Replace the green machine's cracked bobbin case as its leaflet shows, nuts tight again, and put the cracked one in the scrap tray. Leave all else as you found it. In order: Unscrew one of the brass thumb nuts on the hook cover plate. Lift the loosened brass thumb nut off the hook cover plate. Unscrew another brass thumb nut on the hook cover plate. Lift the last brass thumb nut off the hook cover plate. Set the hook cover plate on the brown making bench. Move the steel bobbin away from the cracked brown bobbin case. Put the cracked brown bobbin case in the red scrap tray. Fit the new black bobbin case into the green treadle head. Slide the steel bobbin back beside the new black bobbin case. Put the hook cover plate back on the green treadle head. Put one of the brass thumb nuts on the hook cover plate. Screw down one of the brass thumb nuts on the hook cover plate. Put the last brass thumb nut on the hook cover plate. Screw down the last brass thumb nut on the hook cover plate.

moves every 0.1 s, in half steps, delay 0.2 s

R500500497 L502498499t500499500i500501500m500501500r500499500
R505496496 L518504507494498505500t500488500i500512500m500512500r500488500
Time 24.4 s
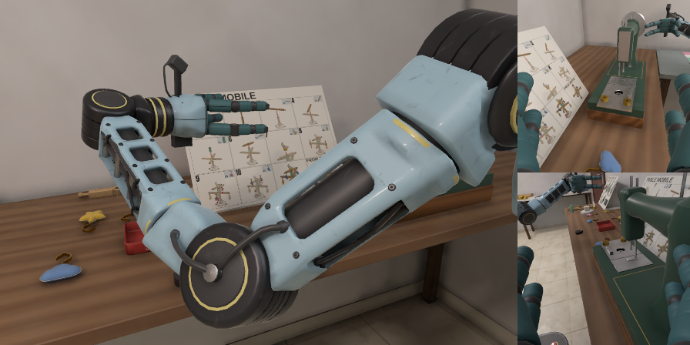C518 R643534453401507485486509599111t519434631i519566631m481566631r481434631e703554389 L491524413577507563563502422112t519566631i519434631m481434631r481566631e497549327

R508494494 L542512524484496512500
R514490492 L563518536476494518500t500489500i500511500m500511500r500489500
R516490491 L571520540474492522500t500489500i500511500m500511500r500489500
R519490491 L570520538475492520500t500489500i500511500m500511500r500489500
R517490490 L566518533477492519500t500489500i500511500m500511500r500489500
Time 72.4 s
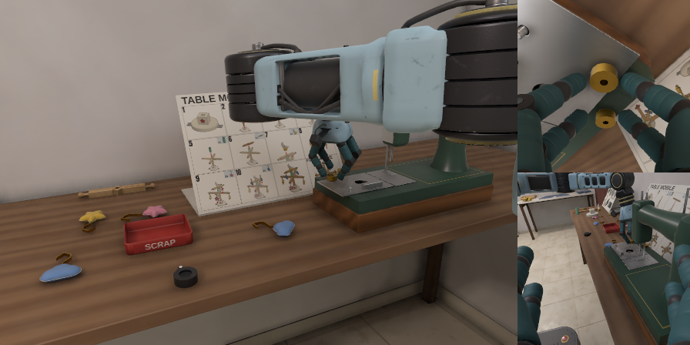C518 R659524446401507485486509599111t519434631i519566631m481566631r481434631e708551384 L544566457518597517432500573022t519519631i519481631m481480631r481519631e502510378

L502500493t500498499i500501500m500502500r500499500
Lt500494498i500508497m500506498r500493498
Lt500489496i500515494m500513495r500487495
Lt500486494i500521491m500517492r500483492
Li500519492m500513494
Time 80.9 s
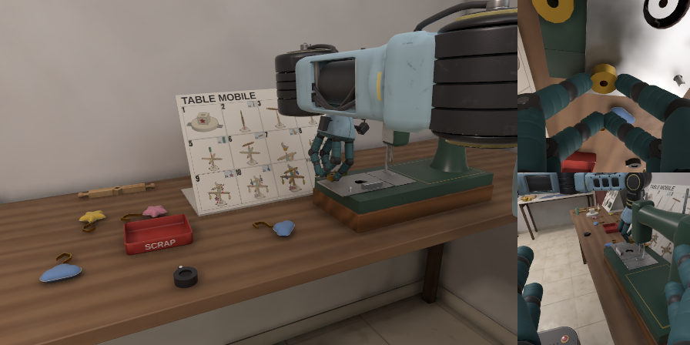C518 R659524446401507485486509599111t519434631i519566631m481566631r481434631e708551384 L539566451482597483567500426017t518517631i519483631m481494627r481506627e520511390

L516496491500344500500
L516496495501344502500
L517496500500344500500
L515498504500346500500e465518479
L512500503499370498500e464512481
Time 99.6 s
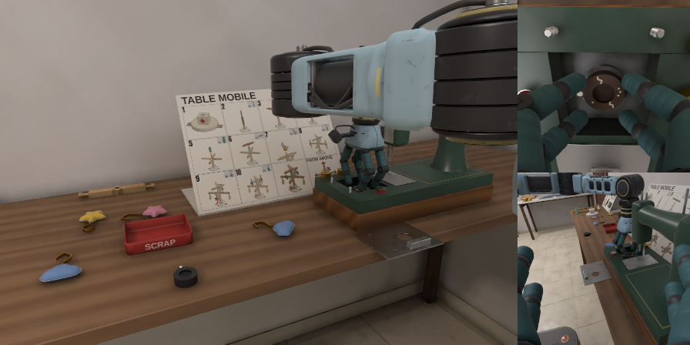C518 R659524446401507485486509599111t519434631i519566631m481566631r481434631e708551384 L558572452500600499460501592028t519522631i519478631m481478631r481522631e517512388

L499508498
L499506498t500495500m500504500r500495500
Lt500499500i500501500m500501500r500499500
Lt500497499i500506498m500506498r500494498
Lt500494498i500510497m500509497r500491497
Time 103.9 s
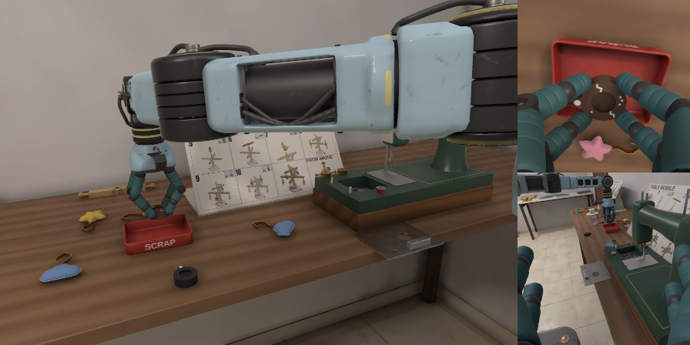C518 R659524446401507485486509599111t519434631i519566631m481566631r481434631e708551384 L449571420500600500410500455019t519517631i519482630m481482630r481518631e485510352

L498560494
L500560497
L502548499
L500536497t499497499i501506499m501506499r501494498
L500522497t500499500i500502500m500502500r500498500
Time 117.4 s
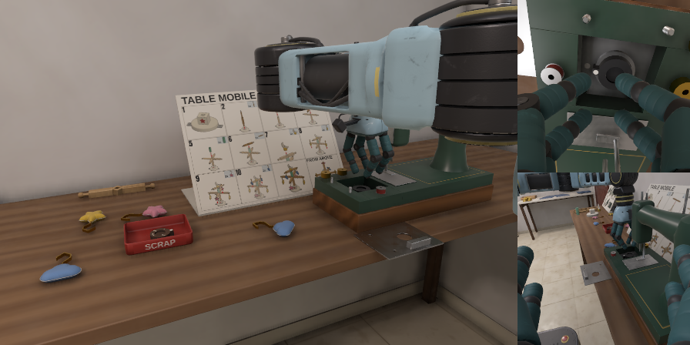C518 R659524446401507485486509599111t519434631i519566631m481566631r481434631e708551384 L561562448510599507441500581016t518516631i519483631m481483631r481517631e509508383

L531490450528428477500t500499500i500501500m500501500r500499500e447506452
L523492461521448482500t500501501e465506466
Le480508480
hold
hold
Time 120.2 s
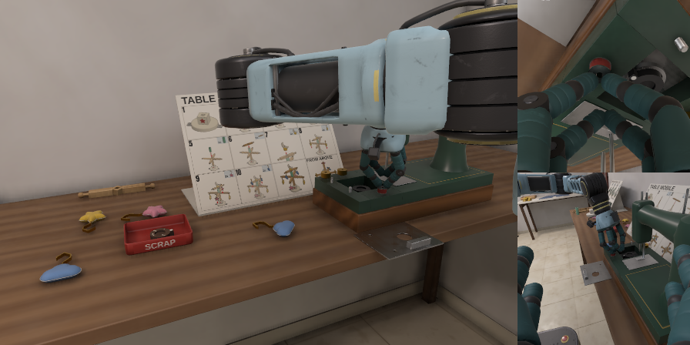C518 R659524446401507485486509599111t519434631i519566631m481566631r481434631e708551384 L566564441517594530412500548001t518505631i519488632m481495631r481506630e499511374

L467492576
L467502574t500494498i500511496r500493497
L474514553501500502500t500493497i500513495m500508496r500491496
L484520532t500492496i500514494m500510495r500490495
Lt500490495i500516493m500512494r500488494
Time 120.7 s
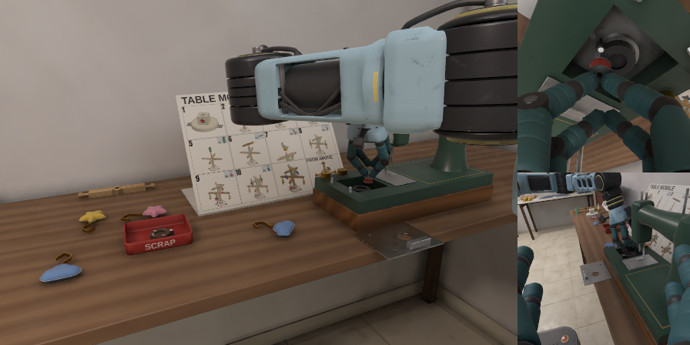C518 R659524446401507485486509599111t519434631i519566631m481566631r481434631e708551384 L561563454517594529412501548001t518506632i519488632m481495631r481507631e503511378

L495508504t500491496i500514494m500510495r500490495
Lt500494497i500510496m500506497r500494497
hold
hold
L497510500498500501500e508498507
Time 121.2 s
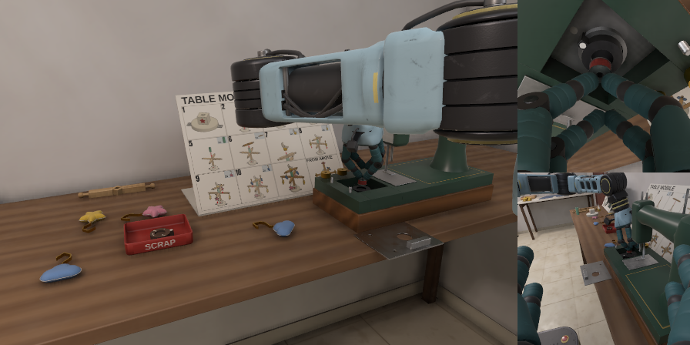C518 R659524446401507485486509599111t519434631i519566631m481566631r481434631e708551384 L560565456516594530412500548001t518506631i519488632m481495631r481507630e504512379

L497518502496500501500e513502511
L497522502496500501500e513504511
L498522501e506504505
L499514498e506506505
Le501500502
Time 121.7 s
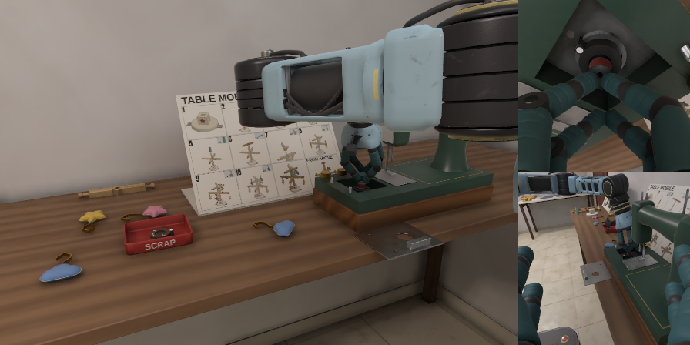C518 R659524446401507485486509599111t519434631i519566631m481566631r481434631e708550384 L560568456516595528412500548002t518506631i519488632m481495631r481507630e505512380

Li500511496m500507497r500493497
hold
Lt500492497i500512495m500508496r500492497
Lt500491496i500514494m500510495r500490495
Lt500493497i500512495m500508496r500492496
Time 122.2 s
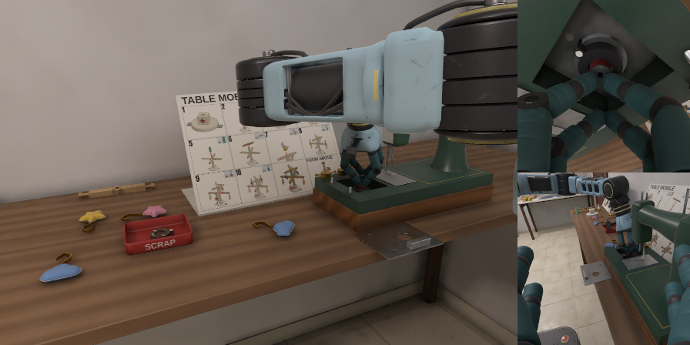C518 R659524446401507485486509599111t519434631i519566631m481566631r481434631e708551384 L560569456515595528412500548002t518506631i519488632m481495631r481507630e505512380

L499500498t500500498i500506497m500500498r500499498
L499498498t500507499i500498499m500492500r500506500
L499496498t500510500i500495500m500489501r500509501
L498494497t500510500i500494500
Lt500505501
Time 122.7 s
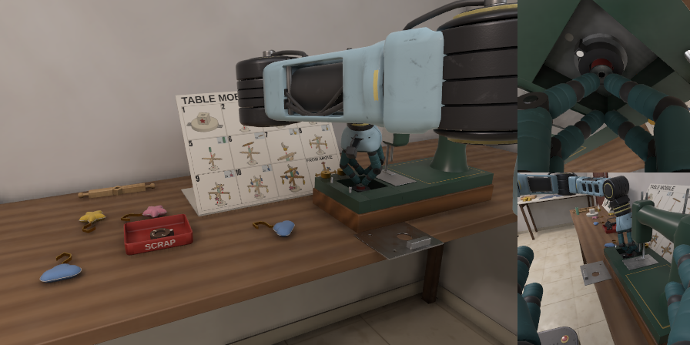C518 R659524446401507485486509599111t519434631i519566631m481566631r481434631e708551384 L560569456515595528412500548007t518511630i519488631m481490630r481511630e505512380

Li500498500
hold
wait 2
L499476498
L501456492498502501500t500502500i500498500m500497500r500503500
L515454457494518505500
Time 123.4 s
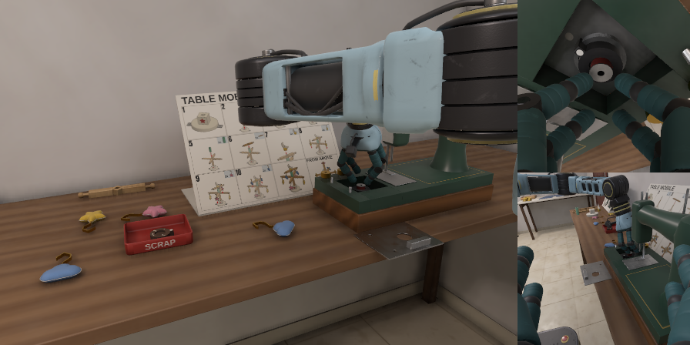C518 R659524446401507485486509599111t519434631i519566631m481566631r481434631e708551384 L560568456515595528412500548017t518516631i519483631m481484631r481516631e505512380

L533466416486534508500r500502500
L546482380481550514500
L554492357477560519500
L557496347476564522500e502482503
L558500342478566524500
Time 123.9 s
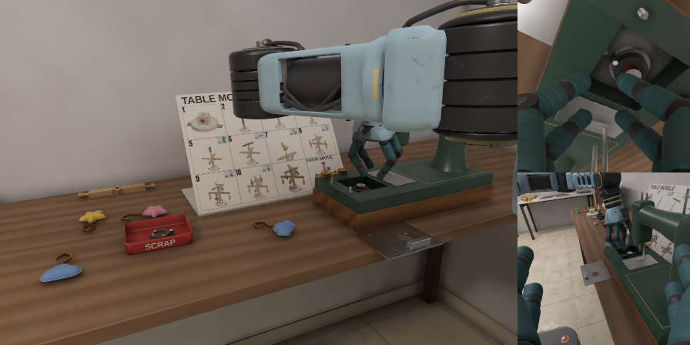C518 R659524446401507485486509599111t519434631i519566631m481566631r481434631e708551384 L566562440514598517425500566020t518518631i519482631m481481631r481518631e503508378

L554506350480562524500
L546516365482554523500
L531538406487538517500
L517560445493522510500
L507576475
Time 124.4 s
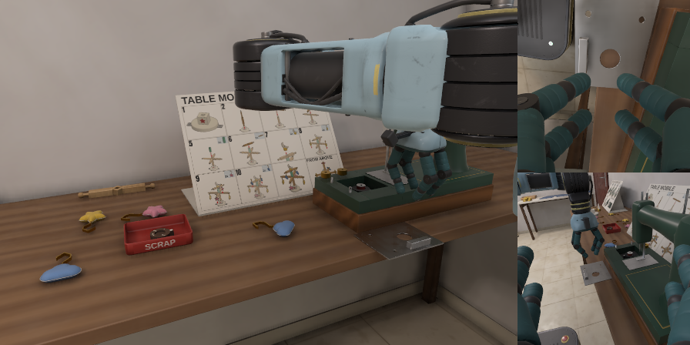C518 R659524446401507485486509599111t519434631i519566631m481566631r481434631e708551384 L576564413502600502456499590020t518518631i519481631m481481631r481518631e505507380

L502578489
L500558493
L499532496
hold
hold
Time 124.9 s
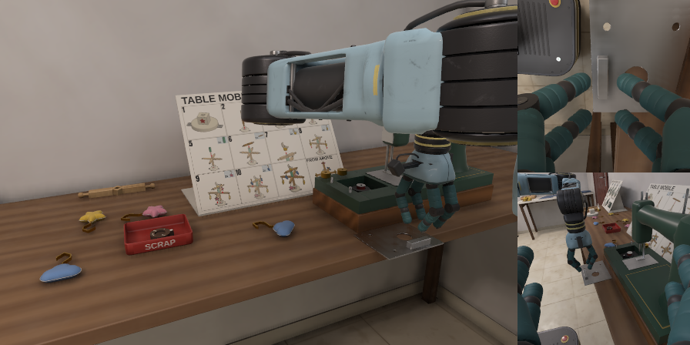C518 R659524446401507485486509599111t519434631i519566631m481566631r481434631e708551384 L577577410500600500460500592020t518518631i519481631m481481631r481518631e507513381

hold
hold
L498518497
L498538497e503510500
L498546497
L499542496t500494500i500505500m500505500r500495500
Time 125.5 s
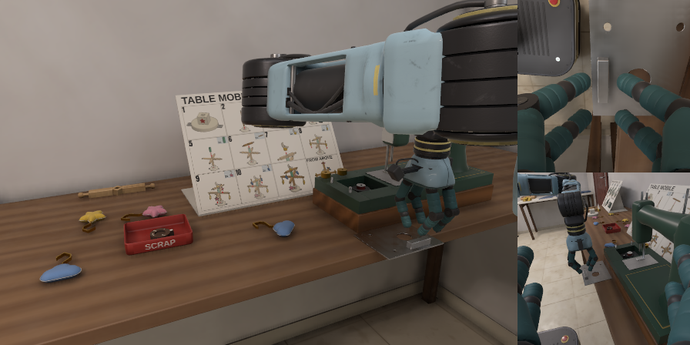C518 R659524446401507485486509599111t519434631i519566631m481566631r481434631e708551384 L577579410500600500460500591020t518518631i519481631m481481631r481518631e507514381

L500530497
L500518497t500494500i500505500m500505500r500495500
L499508498t500494500i500505500m500506500r500495500
Lt500499500i500505500m500505500r500495500
Li500501500m500501500r500495500
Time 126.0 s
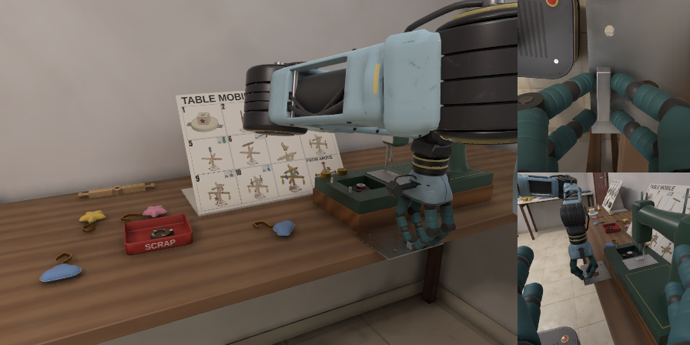C518 R659524446401507485486509599111t519434631i519566631m481566631r481434631e708551384 L577585410500600500460500591010t518512632i519486631m481486631r481513631e507516381

Lt500486494i500519491m500519491r500482492
Lt500474485i500535477m500535476r500466477
Lt500466476i500545461m500545461r500456461
Lt500468477i500544462r500457462
Lr500458463
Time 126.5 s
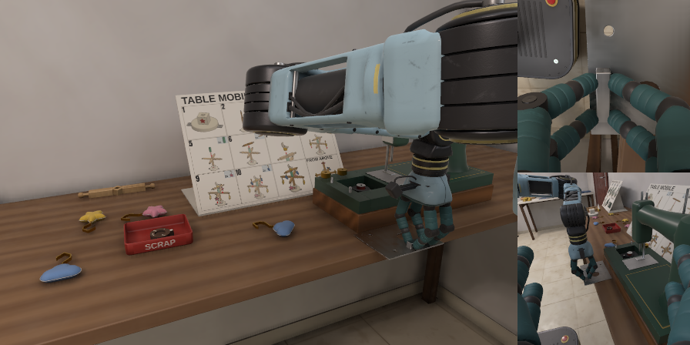C518 R659524446401507485486509599111t519434631i519566631m481566631r481434631e708551384 L577586410500600500460500592005t518510631i519488631m481489631r481510631e507516381

L499490496t500469479
L501478492
L503456490
L503434490
L502416493
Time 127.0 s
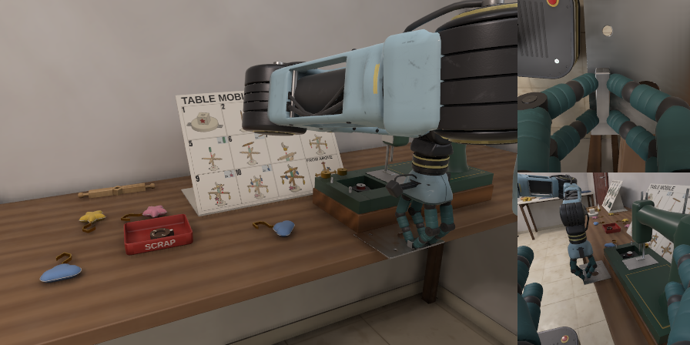C518 R659524446401507485486509599111t519434631i519566631m481566631r481434631e708551384 L577583409500600500460500591004t518509630i519489631m481489631r481510631e507515381

L501410494
L502406493
L502406493
L494422512
L479450545
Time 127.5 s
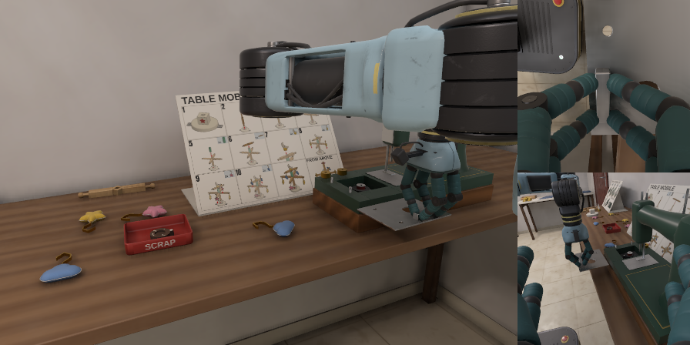C518 R659524446401507485486509599111t519434631i519566631m481566631r481434631e708551384 L577564408500600500460500591004t518509630i519489631m481489631r481510631e506508381

L463476579e502486503
L454492600e508492507
L452496607e513494511
L450498608e518498514
L450498608e523498518
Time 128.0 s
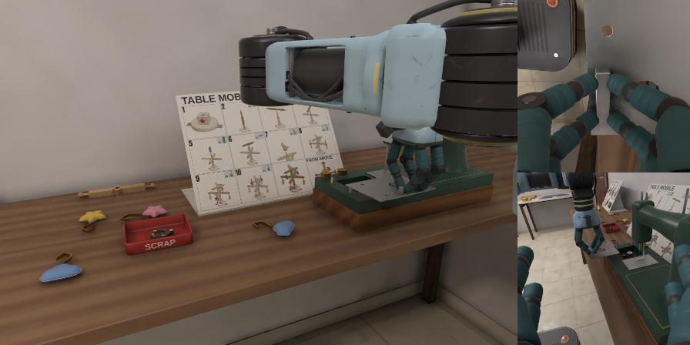C518 R659524446401507485486509599111t519434631i519566631m481566631r481434631e708551384 L571561423500600499460501591004t518509630i519489631m481489631r481510631e507505382

L450498608503502500500e530500520
L458498588e527498520
L471498556
L486498525
hold
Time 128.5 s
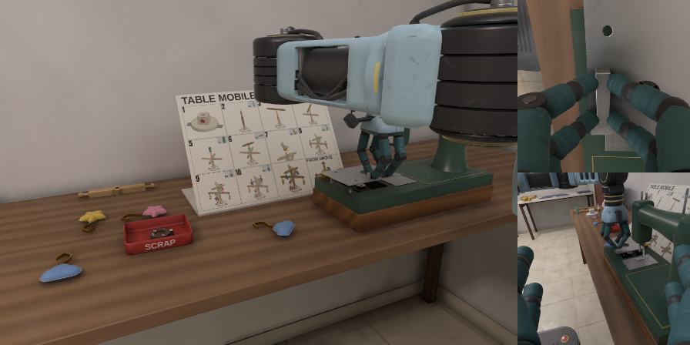C518 R659524446401507485486509599111t519434631i519566631m481566631r481434631e708551384 L562561443501600499460501592004t518509630i519489631m481489631r481510631e511505385

hold
hold
L499512498504500502500
L500524497505500504500
L499530496
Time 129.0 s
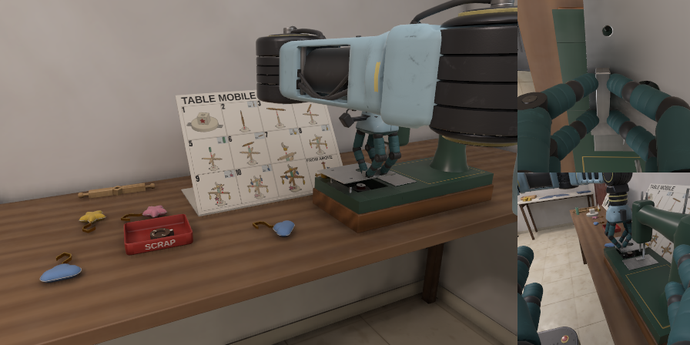C518 R659524446401507485486509599111t519434631i519566631m481566631r481434631e708551384 L562561443500600500460500592004t518509630i519489631m481489631r481510631e512505385

L500526497
L499524498
L499520498
L498514497
hold
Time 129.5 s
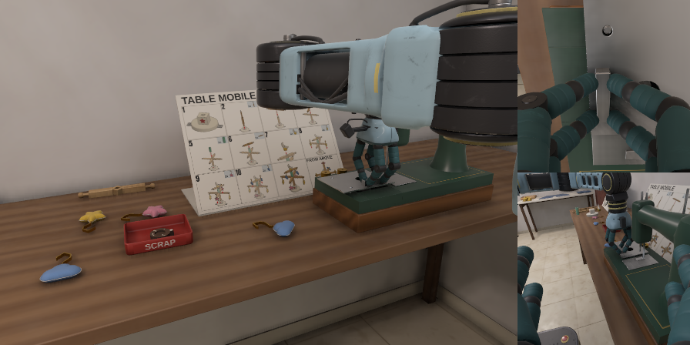C518 R659524446401507485486509599111t519434631i519566631m481566631r481434631e708551384 L562567443499600501460498592004t518509630i519489631m481489631r481510631e512507385

Lt500470480
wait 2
L499498498500500500500t500483492i500526485m500526485r500475485
Lt500499500i500499500m500499500r500499500
Lt500502500i500498500m500498500r500502500
Lt500504500i500496500m500496500r500504500
Lt500507500i500495500m500495500r500506500
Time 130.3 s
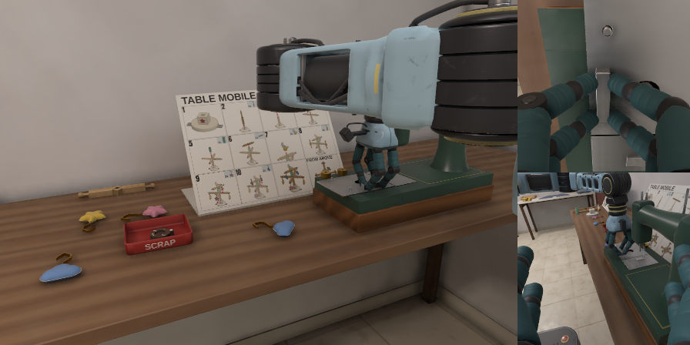C518 R659524446401507485486509599111t519434631i519566631m481566631r481434631e708551384 L562568443499600501460498592007t518511631i519487631m481487631r481511631e512508385

Lt500507500i500494500m500494500r500507500
Lt500505500i500497500m500496500r500505500
Lt500502500m500499500r500502500
hold
hold
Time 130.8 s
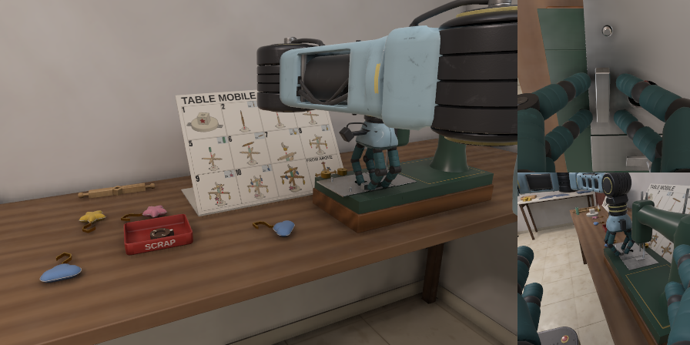C518 R659524446401507485486509599111t519434631i519566631m481566631r481434631e708551384 L562568443499600501461498592021t518519631i519481631m481482631r481519631e512508385

L500496497
L500494497
L497484500502496499500t500504500i500496500m500495500r500505500
L494470505500490497500
L482466516504470495500r500504500
L468472534506444491500
L455484547508422487500
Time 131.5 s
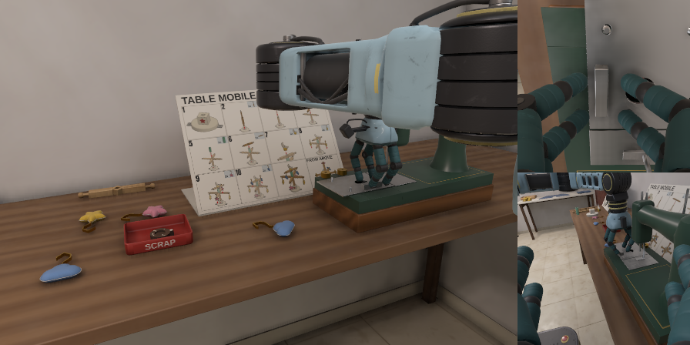C518 R659524446401507485486509599111t519434631i519566631m481566631r481434631e708551384 L561565444500600502455498589028t518522631i519478631m481478631r481523631e511507385

L446492554511410485500e488498494
Re501498502 L442494557513404488500
L441494555516402488500
L442494552516402491500
L442496550518402494500
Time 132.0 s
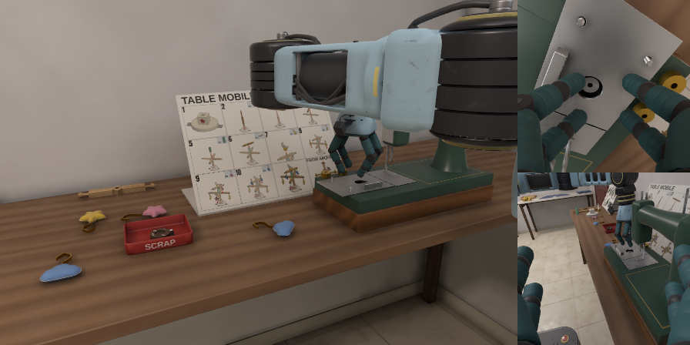C518 R659524446401507485486509599111t519434631i519566631m481566631r481434631e708551384 L552562455505599511413499549029t518523631i519477631m481477631r481523631e509506384

L441496548519402496500
L441496545519400499500
L451496535517416500500
L469496522511446502500
hold
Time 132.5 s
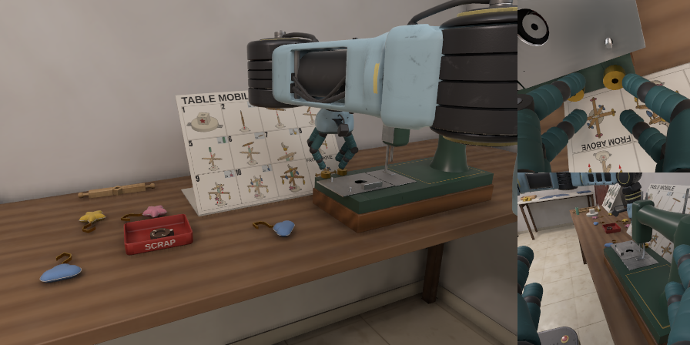C518 R659524446401507485486509599111t519434631i519566631m481566631r481434631e708551384 L540562465496597523401500484029t518523631i519477631m481477631r481523631e509506383

hold
hold
hold
L498510497
L498522497
L498530497
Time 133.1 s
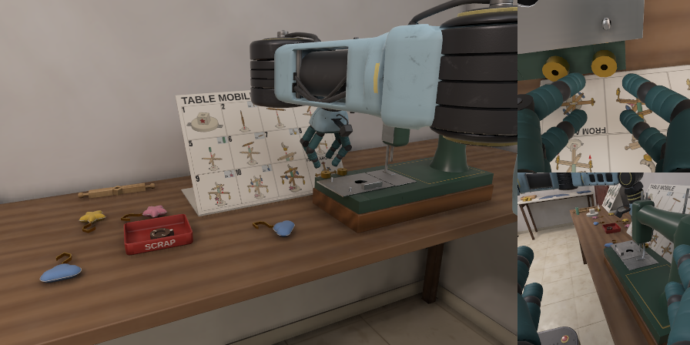C518 R659524446401507485486509599111t519434631i519566631m481566631r481434631e708551384 L538562467493597525404500473029t518523631i519477631m481477631r481523631e510506384

L499530498t500495500i500505500m500505500r500495500
L500520497
L500512497t500495500i500505500m500505500r500495500
Lt500495500i500505500m500505500r500495500
Lt500498499i500503499m500503499r500497499
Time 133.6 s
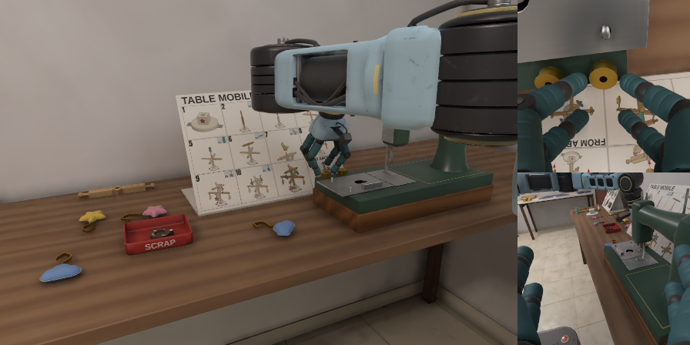C518 R659524446401507485486509599111t519434631i519566631m481566631r481434631e708551384 L538567467493597525404500473022t518519631i519481631m481480631r481519631e510508384

L498502497t500494497i500510496m500509496r500490496
Lt500489495i500517492m500515493r500485493
Lt500488495i500519492m500516493r500484493
Lt500488496i500519492
L499488498
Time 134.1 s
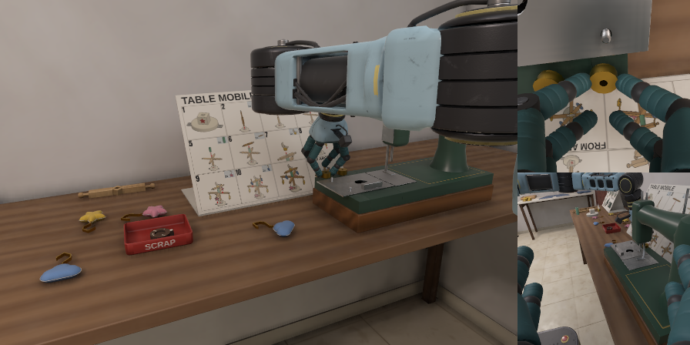C518 R659524446401507485486509599111t519434631i519566631m481566631r481434631e708551384 L538567467493597525404500473017t518517630i519483630m481492627r481508627e510509384

L499466498500498500500m500507498
L499456491500482500500
L499464478500454500500
L498480467500426500500
L498492457500404500500e505490504
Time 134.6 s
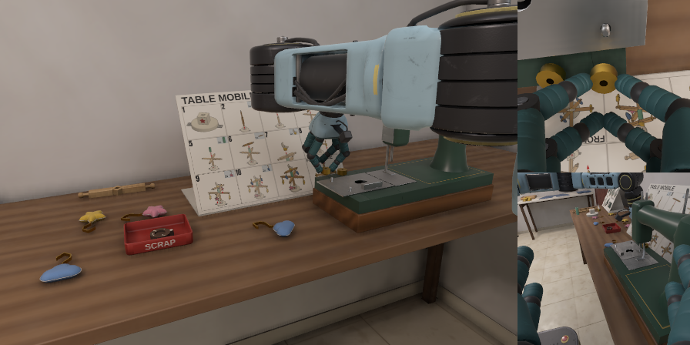C518 R659524446401507485486509599111t519434631i519566631m481566631r481434631e708551384 L538563466492597524405500468017t518516630i519483630m481494627r481506627e509507384

L499498454500392500500e511490509
L500500456500384500500
L498502460500376500500
L499500464500370500500
L498500470500366500500
